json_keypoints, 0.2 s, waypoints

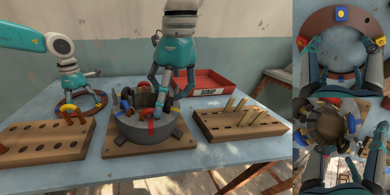R 392 -58 979, 0 0 -100, -40 -92 0, 34, tips 0 -24 123, 95 0 110, 0 24 123, -94 0 110. L 522 266 854, 0 0 -100, -14 -99 0, 115, tips 0 64 124, 64 0 125, 0 -64 126, -63 0 127. Base. Head 0 36. Camera 164 0 1128, 81 0 -58, 0 -100 0
{"right": {"points": [392.0, -57.1, 1099.2, 403.1, -32.7, 979.1, 381.6, -82.3, 979.2], "thumb": [0.0, -23.7, 122.9], "index": [94.6, 0.0, 110.1], "middle": [0.0, 23.7, 123.5], "ring": [-94.5, 0.0, 110.1]}, "left": {"points": [522.2, 265.7, 974.0, 512.0, 199.0, 854.0, 531.3, 332.3, 853.9], "thumb": [0.0, 64.2, 124.3], "index": [64.0, 0.0, 124.9], "middle": [0.0, -63.9, 125.7], "ring": [-63.4, 0.0, 126.7]}, "base": [0.0, 0.0, 0.000], "head": [-0.001, 0.621]}

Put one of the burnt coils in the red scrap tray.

{"right": {"points": [392.7, -61.4, 1080.8, 400.9, -43.4, 960.5, 383.8, -82.0, 961.0], "thumb": [0.0, -18.1, 122.9], "index": [96.1, 0.0, 108.7], "middle": [0.0, 16.1, 123.2], "ring": [-96.1, 0.0, 108.7]}, "left": {"points": [522.3, 265.0, 975.5, 510.5, 193.1, 855.4, 532.6, 337.6, 855.6], "thumb": [0.0, 76.8, 120.7], "index": [87.0, 0.0, 114.5], "middle": [0.0, -86.8, 115.1], "ring": [-87.2, 0.0, 115.4]}, "base": [0.0, 0.1, -0.001]}
